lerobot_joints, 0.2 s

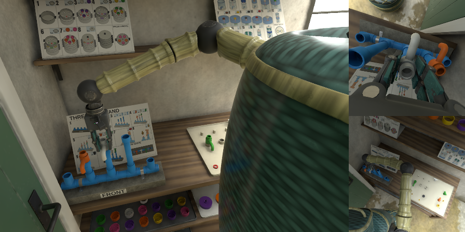R joints 103 -9 70 83 -73 -71 98, 624 347 244, -1 0 -100, 19 98 0, 33. Torso joints 773. Base. Camera -90 328 722, 81 -34 -48, -41 -91 -4
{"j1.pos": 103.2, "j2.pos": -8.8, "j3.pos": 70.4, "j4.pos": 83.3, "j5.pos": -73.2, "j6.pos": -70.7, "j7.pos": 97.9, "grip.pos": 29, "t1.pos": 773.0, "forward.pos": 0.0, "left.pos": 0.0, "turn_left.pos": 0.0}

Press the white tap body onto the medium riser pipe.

{"j1.pos": 103.0, "j2.pos": -9.0, "j3.pos": 70.1, "j4.pos": 83.3, "j5.pos": -73.3, "j6.pos": -70.3, "j7.pos": 97.9, "grip.pos": 0, "t1.pos": 773.0, "forward.pos": 0.0, "left.pos": 0.0, "turn_left.pos": 0.0}
